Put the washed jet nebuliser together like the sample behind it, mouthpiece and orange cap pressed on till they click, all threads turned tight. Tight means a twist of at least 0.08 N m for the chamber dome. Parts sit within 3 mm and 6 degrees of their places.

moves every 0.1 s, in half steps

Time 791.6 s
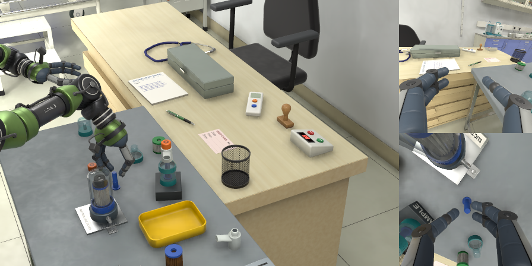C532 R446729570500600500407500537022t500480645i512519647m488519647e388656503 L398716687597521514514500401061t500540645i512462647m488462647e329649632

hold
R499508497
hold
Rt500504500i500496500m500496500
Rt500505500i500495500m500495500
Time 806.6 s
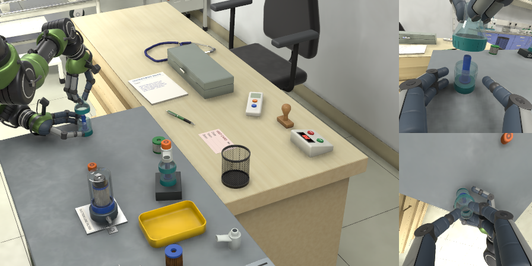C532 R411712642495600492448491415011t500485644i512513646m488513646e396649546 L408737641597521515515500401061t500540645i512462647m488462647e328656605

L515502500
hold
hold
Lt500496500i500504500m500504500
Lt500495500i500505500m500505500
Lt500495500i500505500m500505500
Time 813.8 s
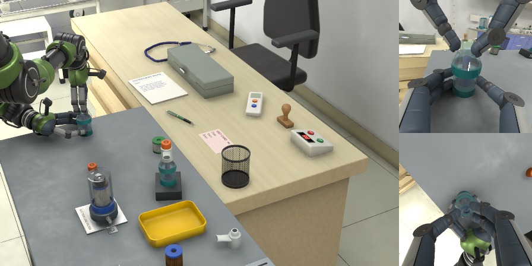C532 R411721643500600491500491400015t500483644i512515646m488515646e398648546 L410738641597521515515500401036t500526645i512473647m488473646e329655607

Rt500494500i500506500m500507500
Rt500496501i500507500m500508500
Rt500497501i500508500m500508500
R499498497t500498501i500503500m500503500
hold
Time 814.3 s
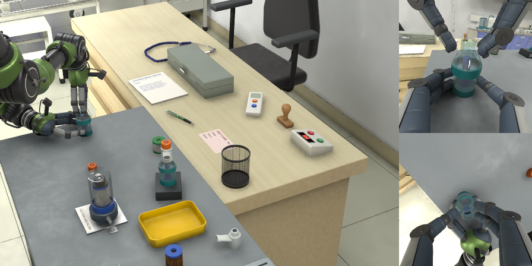C532 R411722643500600491501491400029t500477645i512524646m488524646e398648546 L410738641597521515515500401036t500526645i512473647m488473646e329656606

R499498497500490500500t500494500i500504500m500504500
R499498497500470500500
R498498495498440499500
R498498495498408499500
R497498497500384500500
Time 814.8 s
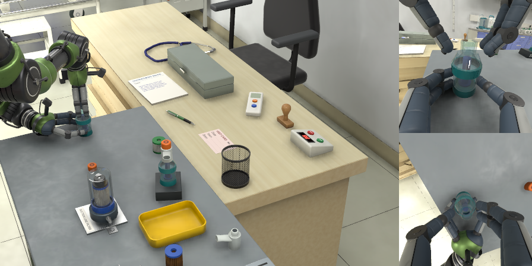C532 R411722642503599490526489404038t500472645i512527646m488528646e399648547 L410738641597521515515500401036t500526645i512473647m488473646e329656606

R496498498501372503500
R496498498501366503500
R497498497501366503500
R497498497502364501500
R500498496501364503500
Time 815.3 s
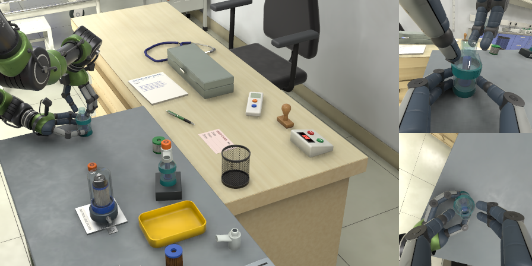C532 R411722642510599496592489461039t500472645i512527646m488528646e402643556 L410738641597521515515500401036t500526645i512473647m488473646e329656606

R500496496501364503500
R500496496499366502500
R500496496499366502500
R500496496499366502500
R500496496499366502500t500504500i500496500m500496500
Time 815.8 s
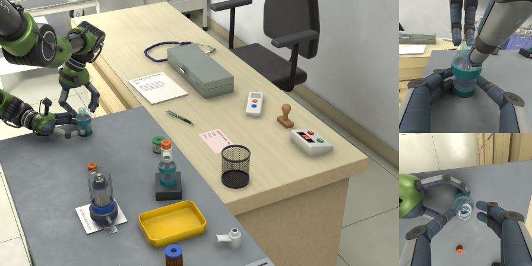C532 R411722642509599504590490542039t500472645i512527646m488528646e404634568 L410738641597521515515500401036t500526645i512473647m488473646e329656606

R500498494500366500500
R500498494498366499500t500504500i500496500m500496500
R502498494498366499500
R502496496498376499500t500510497i500492498m500493498
R502496496498396499500t500503500i500498500m500498500
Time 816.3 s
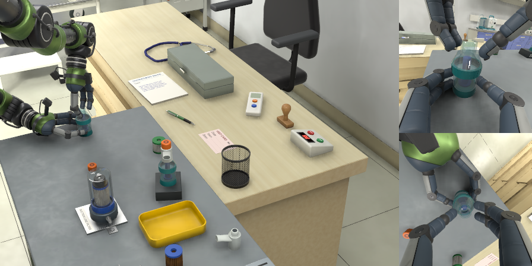C532 R412722642501600510512490599027t500478645i512522646m488523646e402627576 L410738641597521515515500401036t500526645i512473647m488473646e329656606

R500496496498426499500t500509498i500493499m500494499
R500498496500458500500t500505499i500496500
R500498496500480500500t500506498i500495499m500495499
Rt500506498i500495499m500495499
R499498497500508500500t500507498i500494498m500495499
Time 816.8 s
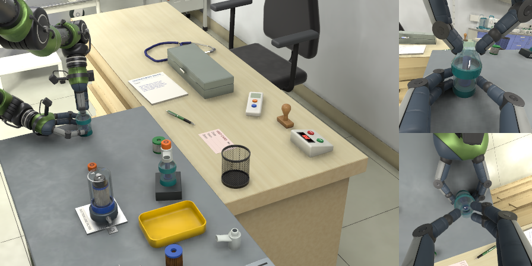C532 R412722641498600509479491597015t500484643i512517646m488516645e400628575 L410738641597521515515500401036t500526645i512473647m488473646e329656606

R499498497500530500500t500507498i500493498m500495499
R498498499500558500500t500508498i500492498m500496499
R496498498500588500500t500509497i500491497m500496499 Lt500481495i500520493
R496498498502610501500t500510497i500490497m500496499
R496500498502622501500t500511496i500489497m500495499
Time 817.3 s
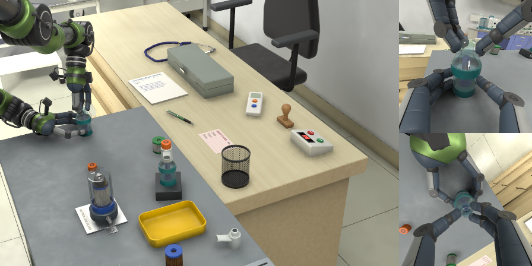C532 R411721641501600509511491599012t500485644i512516646m488513644e402627576 L410738642597521515515500401036t500526645i512473647m488473646e329655607

R496500498502628501500t500512495i500489496
R496500498500628500500t500513495i500488496m500494498
R496500500500630500500t500514495i500487496m500494498
R497500501501630503500t500515494i500487495m500493497
R499500502502630501500t500515494i500486494m500492497
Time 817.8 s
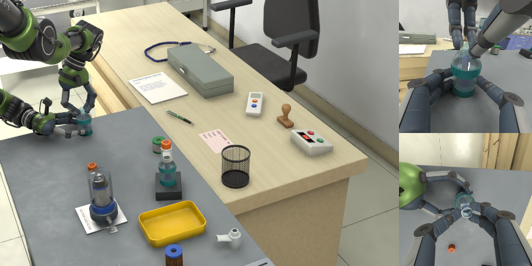C532 R411722642509599504587490548011t500486643i512516646m488512645e404634569 L410738642597521515515500401036t500526645i512473647m488473646e329655607

R499500502502630501500t500516494i500485494
R499500502502628501500
R499500502504630502500t500517492i500484493m500491496
R501500503504630502500t500518492i500482493m500489496
R502500501502630501500
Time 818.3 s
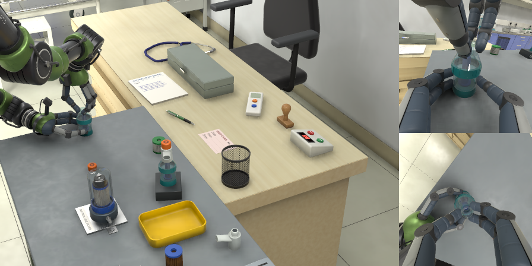C532 R411722642509599496592490463010t500486643i512516646m488512645e403643556 L410738642597521515515500401037t500527645i512473647m488473646e329655607

R502500501503618499500t500519491i500481492m500488495
R502500501503600499500
R502500501503572499500
R502500501503544499500
Ri500484493m500484493
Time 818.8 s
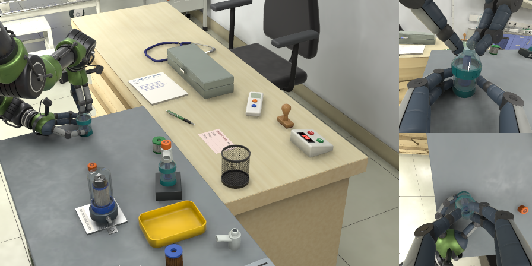C532 R411722642505600491553490416010t500486643i512513645m488514646e400647550 L410738641597521514514500401036t500526645i512473647m488473647e329655607

hold
R499498497
hold
hold
Rt500514494i500489496m500486495 Lt500486496i500515495m500514496
Rt500505498i500496498m500495498 Lt500495499i500505499m500505499
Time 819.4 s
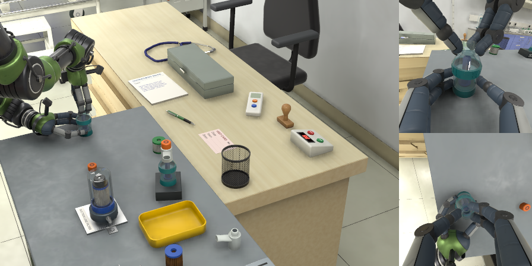C532 R411722643505600492550490414010t500486643i512513646m488515646e400647549 L410738641597521514515500401037t500527645i512473647m488473647e329655607

Rt500499500i500501500m500501500 Lt500501500i500499500m500499500
Rt500498500i500502500m500502500 Lt500502500i500498500m500498500
Rt500497500i500503500m500503500 Lt500503500i500497500m500497500
Rt500496500i500504500m500503500 Lt500504500i500496500m500496500
Rt500493501i500509500m500505500 Lt500508500i500493500m500493500
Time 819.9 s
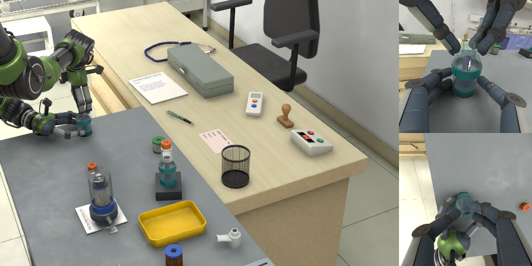C532 R411722643505600492550490414019t500482644i512517646m488519646e400647549 L410738641597521515515500401046t500531645i512468647m488468647e329656607

Rm500505500 Li500495500m500495500
Ri500505501
Rt500497501
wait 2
R499484497 L487496495
R503470497 L470492494
